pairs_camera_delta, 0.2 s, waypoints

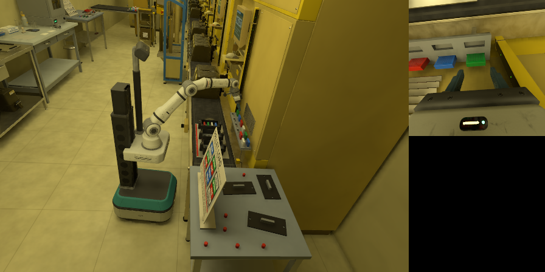R 288 -240 1981, 26 79 56, -6 -56 82, 62. Base. Camera 1048, 10 -82 -56

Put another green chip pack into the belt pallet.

position x=+0 y=-1 z=+0 rotation rx=+0.0 ry=+0.1 rz=-0.1 | base forward=+0 left=+0 turn_left=+0.0
